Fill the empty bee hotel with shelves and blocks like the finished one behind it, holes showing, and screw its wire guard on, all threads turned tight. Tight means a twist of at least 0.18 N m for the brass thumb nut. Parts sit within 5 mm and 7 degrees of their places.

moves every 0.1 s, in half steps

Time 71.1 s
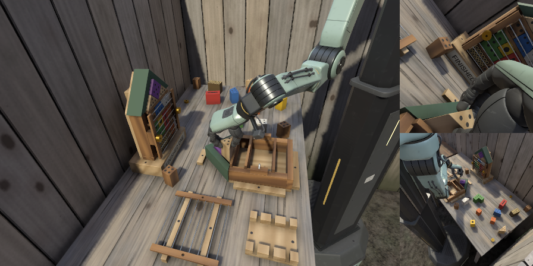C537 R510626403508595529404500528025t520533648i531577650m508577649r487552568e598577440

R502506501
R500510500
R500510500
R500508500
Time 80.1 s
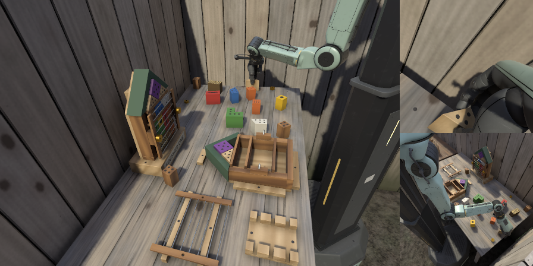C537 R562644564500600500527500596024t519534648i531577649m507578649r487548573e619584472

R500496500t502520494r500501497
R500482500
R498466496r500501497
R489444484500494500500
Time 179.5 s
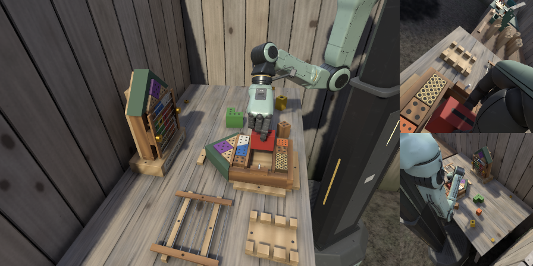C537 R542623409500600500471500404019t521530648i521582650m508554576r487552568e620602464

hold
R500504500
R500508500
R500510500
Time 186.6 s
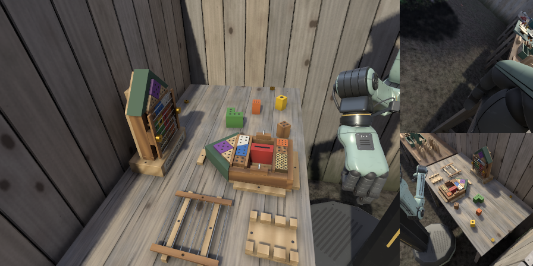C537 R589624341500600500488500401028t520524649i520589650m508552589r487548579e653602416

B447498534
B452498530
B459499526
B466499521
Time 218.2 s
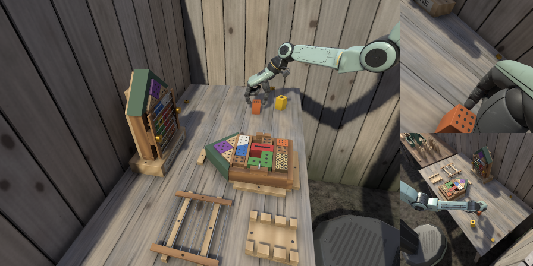C537 R555643500500600500402500520028t519524649i519589650m508552590r487548580e637571431

Rt500504500i500496500
Rt500504500i500496500
Rt500504500i500496500
Rt500504500i501496500
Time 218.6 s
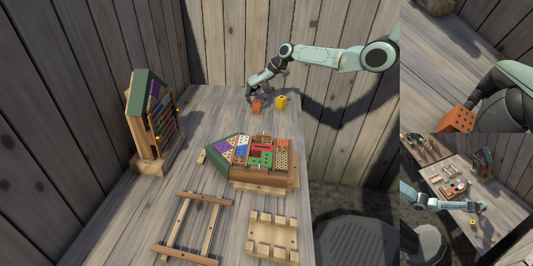C537 R555643500500600500402500520022t520528649i520585650m508552590r487548580e637571431

Rt500499500i501496500
hold
R500502500t500509498i500493499m500500498r500500498
Rt502519496i502484496m500500496r500500496
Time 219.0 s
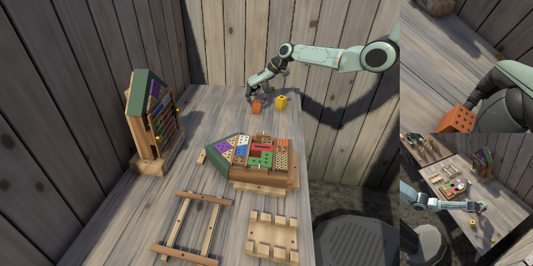C537 R555643500500600500402500520021t519528649i520583650m508552590r487548580e637571431

Rt502527493i503477493
Rt502525493m500500496r500500496
Rt502526493i504476493m500500496r500500497
Rt502525493m500500496r500500497
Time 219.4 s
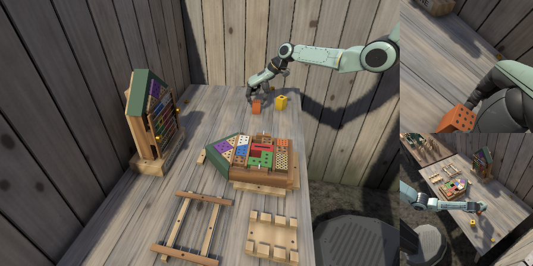C537 R555643500500600500402500520018t520530648i520582650m508552584r487548575e637571431

Rm500500496r500500497
R500496500
R500482500m500500496r500501497
R497464498
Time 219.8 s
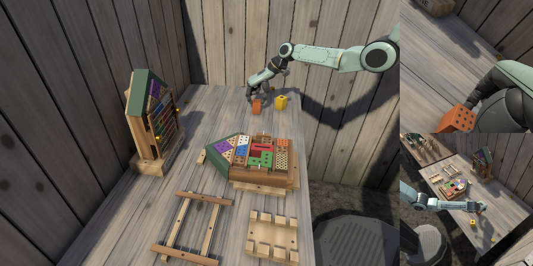C537 R555642500500600500402500520018t519530648i521582650m508552580r487549571e637571431

R488440486m500500497r500501497
R478422469502500501500m500501498r500501498
R466424442502502504500
R453436415501504506500m500501499r500502499
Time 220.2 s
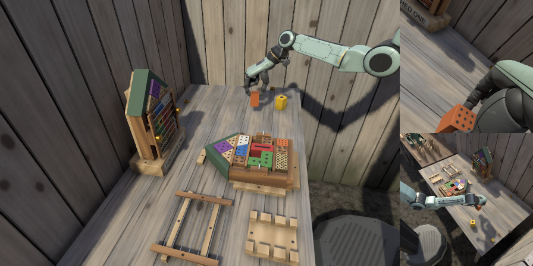C537 R551627493498600501402498521018t519530648i521582650m508553577r487550569e638574425

R448452399501504506500
R450468390501502506500
R460482383500502507500
R470490380501504508500
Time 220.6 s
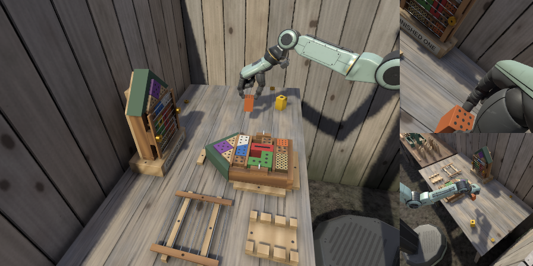C537 R540619469494600502403493524018t519530649i521582650m508554576r487552568e641578412

R480496376501504508500
R490498376501504508500
R500500376501502508500
R508504379500502507500
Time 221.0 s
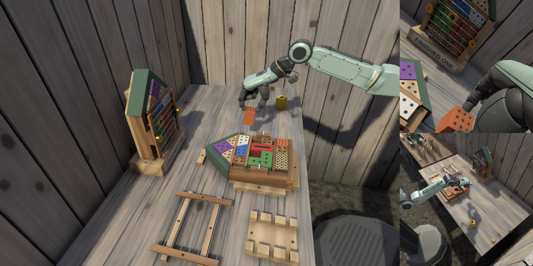C537 R538618441488599504404487527018t519530649i521582650m508554576r487552568e651583398

R516506392500502507500
R517508410501502506500
R514512441
R508514469499500502500
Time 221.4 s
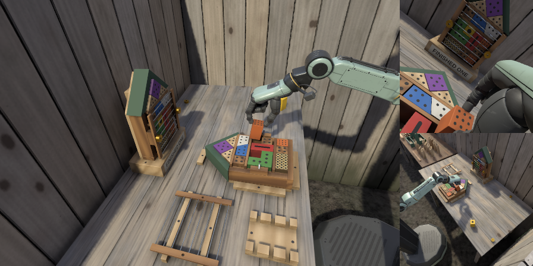C537 R541620422484599506406483528018t519530649i521582650m508554576r487552568e662584392

R502512487t504525493r500500499
hold
hold
hold
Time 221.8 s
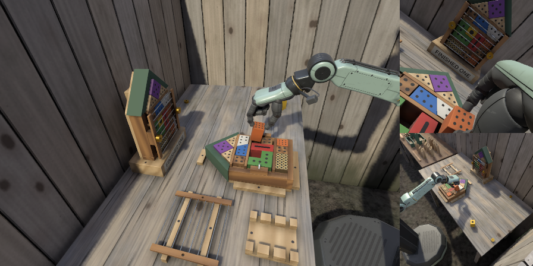C537 R541621420483598505406482528018t519531648i521582650m508554576r487552567e663584391

R505504504492502501500
R504502505486504502500
R505500506485504504500
R504498505486502505500
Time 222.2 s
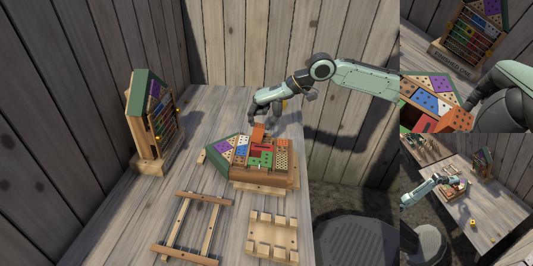C537 R542621420481598498407483531018t520530649i521582650m508554576r487552567e664585391

hold
R502498501497500500500
hold
hold
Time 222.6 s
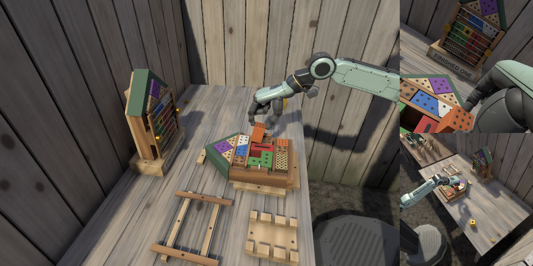C537 R542621420480598494407483532018t520530649i521582650m508554576r487552567e664585391

R500498500506500499500
R498496499508500499500
R498496499508500499500
R498496499508500499500
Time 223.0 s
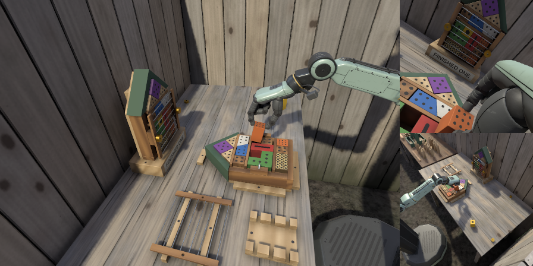C537 R542621420481598499407482532018t520530649i521582650m508554576r487552567e664585391

hold
hold
hold
R501498498503500500500
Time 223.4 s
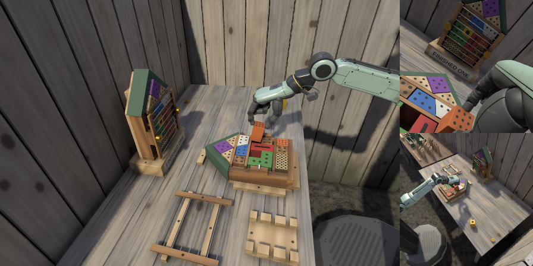C537 R542620420481598502407482531018t520530649i521582650m508554576r487552567e664585391

R501500498
R500502497503498500500
R500502500
R500502500500500500500
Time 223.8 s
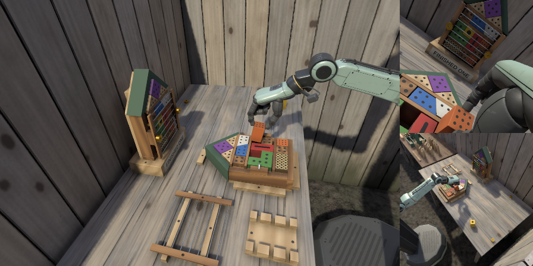C537 R542621420481598503406481530018t520530649i521582650m508554576r487552567e664585391

R500504500
R500508500
R502508501
R503504500
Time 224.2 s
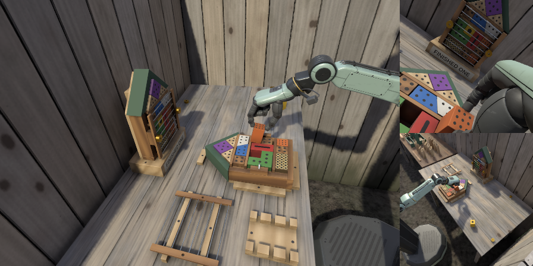C537 R542622420481598503407481530018t520530649i521582650m508554576r487552567e664585391

R504502498
R507500498
R510498497
R504498498498500496500
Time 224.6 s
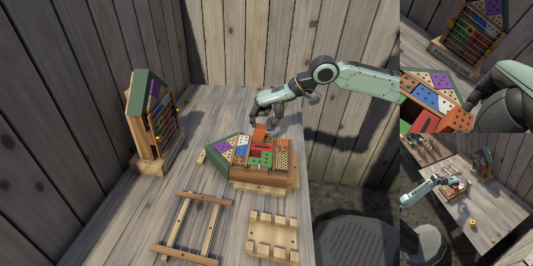C537 R544623420482598503406482530018t520530649i521582650m508554576r487552567e666585391

R493500502496500489500
R486502505496500485500
R486502505496500482500
R486502505495500484500
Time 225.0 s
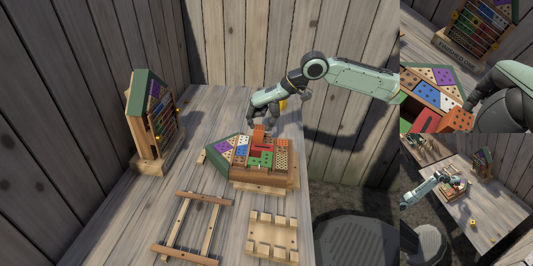C537 R541623421493600500405494531018t520530649i521582650m508554576r487552567e658584393

R490504503496500489500
R497506500
R501508498
R500508500
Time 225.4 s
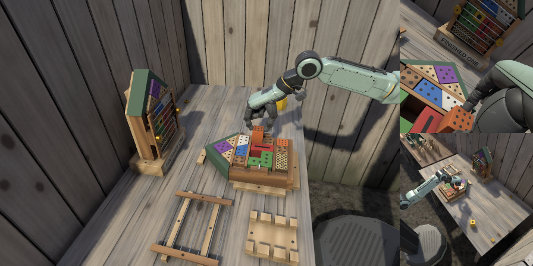C537 R541625421497600498405497531018t520530649i521582650m508554576r487552567e654584394

R500510500
R500510500
R500508500
R500504500
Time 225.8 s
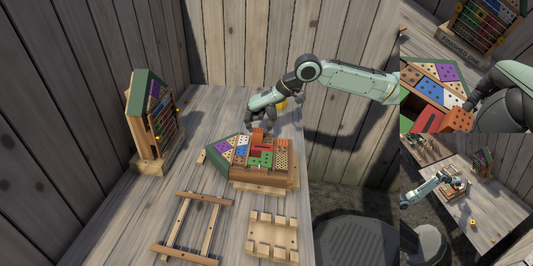C537 R541627421497600498405497531018t520530649i521582650m508554576r487552567e655584394

hold
hold
R500508500
R500518500
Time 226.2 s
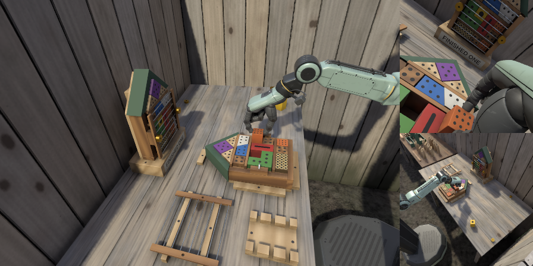C537 R541629421496600498405497531018t520530649i521582650m508554576r487552567e655584394

R501526498
R501530498
R503524500
R502516501t503519495i502482495
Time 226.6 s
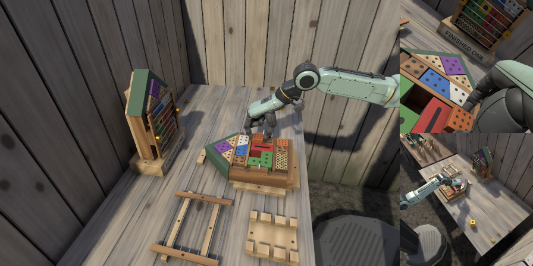C537 R541634421497600498405497531018t520530649i521582650m508554576r487552567e656584393

R500508500t501507499i500494499
Rt500499500i500501500
hold
Rt500499500
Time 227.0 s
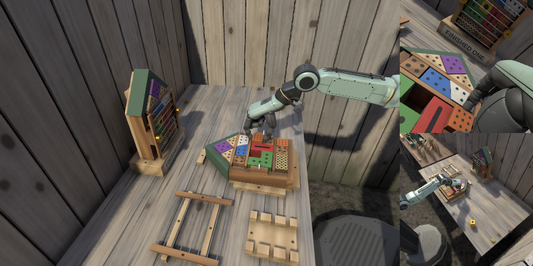C537 R541635421496600498405497531021t520529649i521585650m508554576r487552567e656584393

Rt500499500i500500499
Rt500497500i500502500
Rt500494500i500504500
Rt500494500
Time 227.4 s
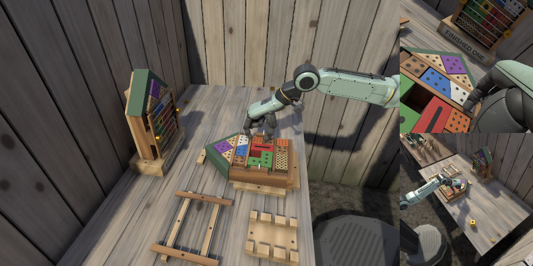C537 R541635421496600498405497531024t520527649i521586650m508554576r487552567e656584393

Rt500495500i500501500
hold
hold
hold
R500484500
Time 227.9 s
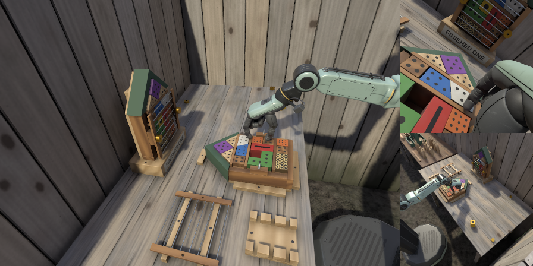C537 R541635421497600498405497531029t520523649i521587650m508554576r487552567e656584393

R500470503t500497500i500502500m500499503r500499503
R508466516500504500500i499504500m500500507r500497507
R519474532501508498500t500499500m500500507r500497508
R533484557501512498500m500500507r500498508
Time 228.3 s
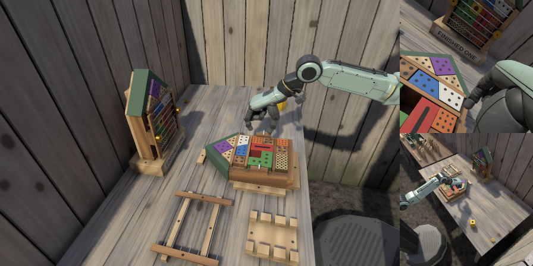C537 R544628426497600499406497535032t520520648i520590650m508553583r487549574e656584394

R545492581501516498500m500500506r500500506
R555500596500520497500i500501500m500499505r500500504
R559502604500522497500
R562504608501522498500m500500502r500500501
